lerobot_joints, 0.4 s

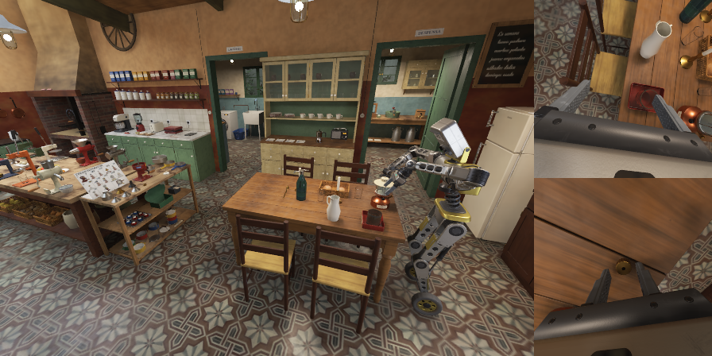R joints 80 69 -119 97 -100 52 -97, 371 -387 34, 0 0 -100, -77 -64 0, 44. L joints -14 119 25 118 97 -59 44, 456 319 398, 53 0 -85, -1 -100 0, 110. Torso joints 459. Base. Camera 681 1789 1084, 35 -84 -41, -93 -37 -3
{"right_j1.pos": 80.0, "right_j2.pos": 68.6, "right_j3.pos": -119.4, "right_j4.pos": 96.9, "right_j5.pos": -99.8, "right_j6.pos": 52.5, "right_j7.pos": -96.9, "right_grip.pos": 40, "left_j1.pos": -14.5, "left_j2.pos": 119.0, "left_j3.pos": 25.2, "left_j4.pos": 118.3, "left_j5.pos": 97.2, "left_j6.pos": -59.2, "left_j7.pos": 43.5, "left_grip.pos": 100, "t1.pos": 459.0, "forward.pos": 0.0, "left.pos": 0.0, "turn_left.pos": 0.0}

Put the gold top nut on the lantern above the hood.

{"right_j1.pos": 77.4, "right_j2.pos": 66.8, "right_j3.pos": -119.7, "right_j4.pos": 94.4, "right_j5.pos": -100.1, "right_j6.pos": 49.7, "right_j7.pos": -96.9, "right_grip.pos": 40, "left_j1.pos": -14.5, "left_j2.pos": 119.0, "left_j3.pos": 25.2, "left_j4.pos": 118.3, "left_j5.pos": 97.2, "left_j6.pos": -59.2, "left_j7.pos": 43.5, "left_grip.pos": 100, "t1.pos": 459.1, "forward.pos": 0.0, "left.pos": 0.0, "turn_left.pos": 0.0}
